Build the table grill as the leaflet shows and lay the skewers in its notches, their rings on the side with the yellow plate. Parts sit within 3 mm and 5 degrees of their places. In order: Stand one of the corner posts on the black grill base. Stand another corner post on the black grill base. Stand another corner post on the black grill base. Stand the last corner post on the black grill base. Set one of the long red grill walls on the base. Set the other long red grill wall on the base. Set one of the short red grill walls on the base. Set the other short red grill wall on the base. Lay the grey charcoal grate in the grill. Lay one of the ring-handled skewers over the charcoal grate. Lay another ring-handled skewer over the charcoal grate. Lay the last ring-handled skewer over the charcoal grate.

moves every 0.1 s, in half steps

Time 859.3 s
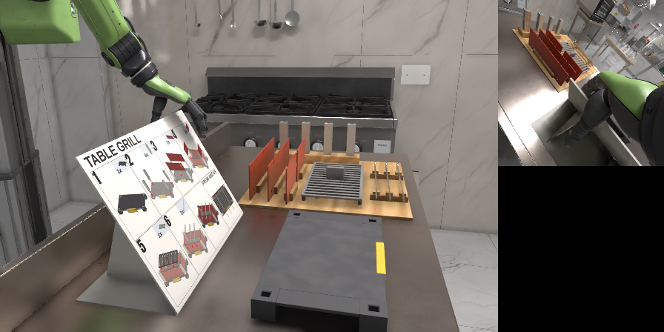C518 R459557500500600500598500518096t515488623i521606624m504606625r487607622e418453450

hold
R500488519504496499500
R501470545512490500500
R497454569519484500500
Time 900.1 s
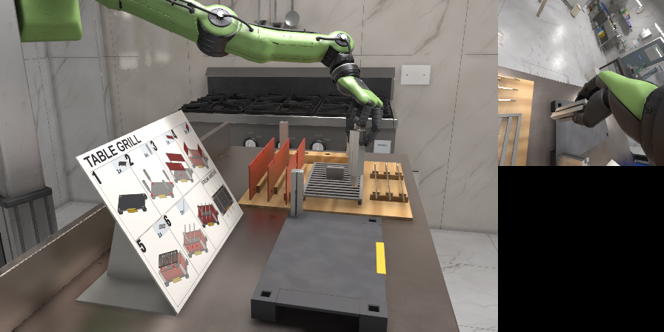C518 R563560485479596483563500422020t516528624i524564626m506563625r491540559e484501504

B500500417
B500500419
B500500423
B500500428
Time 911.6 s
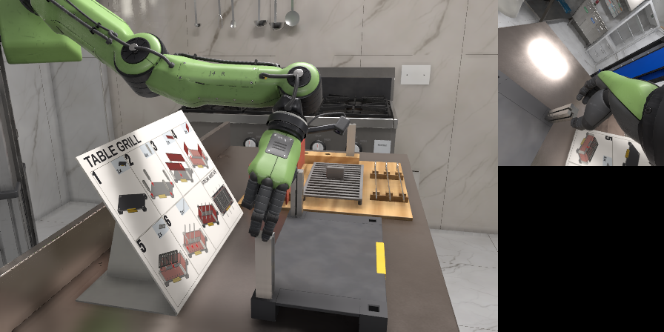C518 R507571404474596506476499403040t515519625i524574626m507574625r491540565e456514450

R500498500500500500500
hold
hold
hold
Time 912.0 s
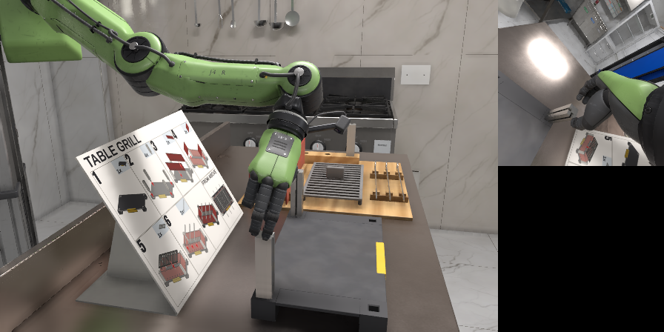C518 R508571404473596506476499403040t515519625i524574626m507574625r491540565e456514450

hold
B500500504
B500500512
B500500521
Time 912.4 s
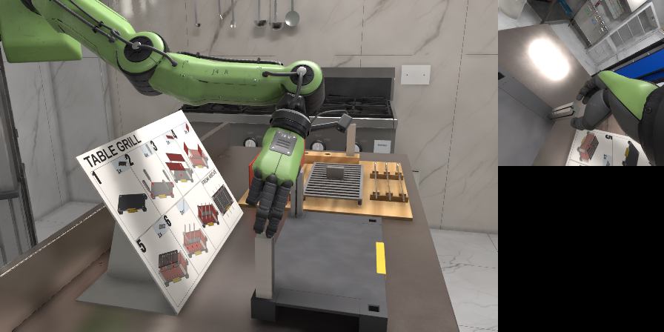C518 R510571407473596505478499402040t515519625i524574626m507574625r491540565e457514452

R502500503 B500500530
B500500538
R501498504 B500500545
B500500552
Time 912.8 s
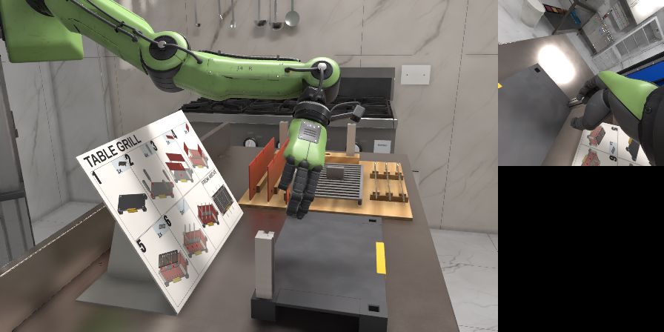C518 R521571422473596503488499401040t515519625i524574626m507574625r491540565e465514462

R499500503 B500500558
B500500564
B500500570
R499498503 B500500575
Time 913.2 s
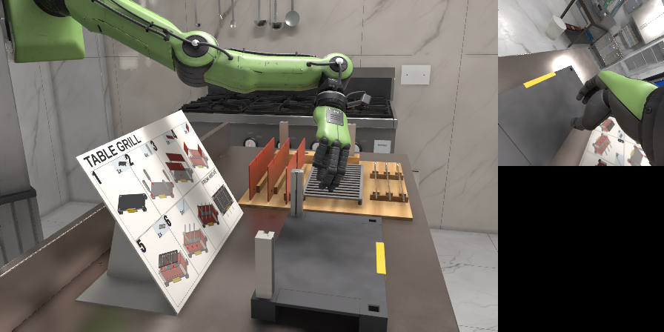C518 R540571458473596497509499400040t515519625i524574626m507574625r491540565e475514482

B500500579
B500500581
B500500584
B500500586
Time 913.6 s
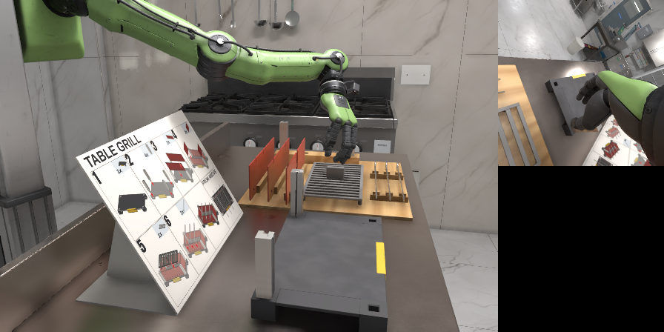C518 R552571502474596491532499405040t515519625i524574626m507574625r491540565e483514509

R499500503 B500500586
B500500586
B500500585
R500498500 B500500583
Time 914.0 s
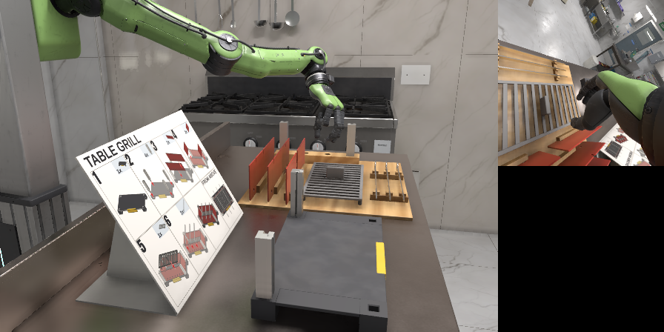C518 R553571550478596485555499416040t515519625i524574626m507574625r491540565e485515540

B500500580
B500500577
B500500573
B500500568
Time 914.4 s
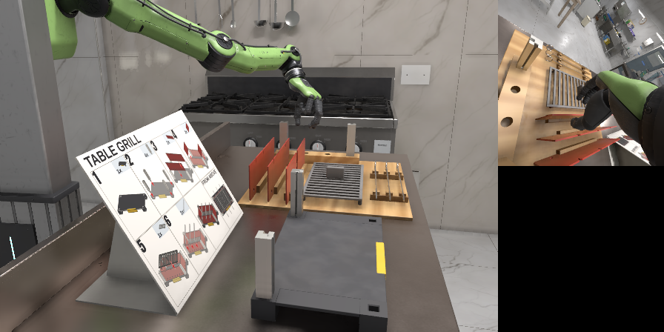C518 R545571586481596481570499429040t515519625i524574626m507574625r491540565e479514566

B500500562
R501500497 B500500556
B500500549
B500500541
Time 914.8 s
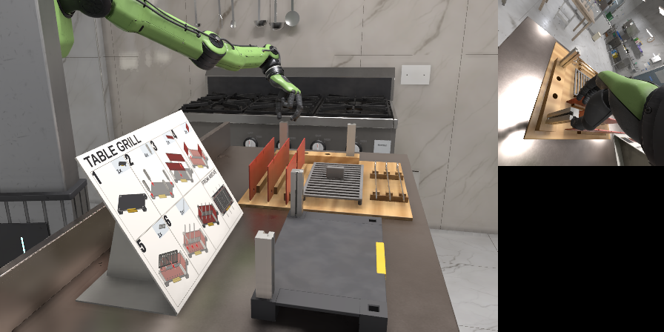C518 R532571618485596477582499443040t515519625i524574626m507574625r491540565e471514585

B500500533
R502500499 B500500525
B500500518
R503498498 B500500509
